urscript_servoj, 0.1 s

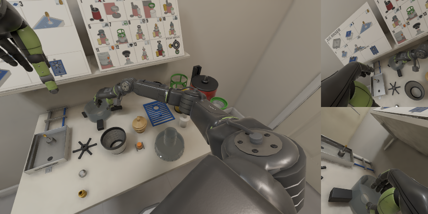R joints 59 33 -61 67 85 -35 -27, 662 -134 100, 26 24 -94, 69 64 35, 32, tips 15 23 124, 21 71 126, 4 71 125, -13 71 122, -28 73 109. L joints 128 14 -84 95 91 -96 81, 426 -24 455, 0 0 -100, -100 0 0, 96, tips 15 12 123, 21 -106 124, 4 -106 125, -13 -107 122, -28 -104 102. Torso joints 415. Base. Head -40 46. Camera 86 -53 606, 53 -45 -72, -64 -77 0
servoj([1.0257, 0.5774, -1.0579, 1.1752, 1.4858, -0.6086, -0.4797]) # right
rq_move(169) # right
set_thumb([0.015, 0.023, 0.124]) # right
set_index([0.021, 0.071, 0.126]) # right
set_middle([0.004, 0.071, 0.125]) # right
set_ring([-0.013, 0.071, 0.122]) # right
set_little([-0.028, 0.073, 0.109]) # right
servoj([2.2269, 0.2431, -1.4617, 1.6572, 1.5904, -1.6820, 1.4167]) # left
rq_move(0) # left
set_thumb([0.015, 0.012, 0.123]) # left
set_index([0.021, -0.106, 0.124]) # left
set_middle([0.004, -0.106, 0.125]) # left
set_ring([-0.013, -0.107, 0.122]) # left
set_little([-0.028, -0.104, 0.102]) # left
set_torso([0.415])
set_base([0.000, 0.000, 0.0000])
set_head([-0.6979, 0.7981])

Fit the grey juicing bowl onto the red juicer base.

servoj([1.0230, 0.5738, -1.0581, 1.1675, 1.4865, -0.6082, -0.4855]) # right
rq_move(170) # right
set_index([0.021, 0.070, 0.125]) # right
set_little([-0.027, 0.074, 0.109]) # right
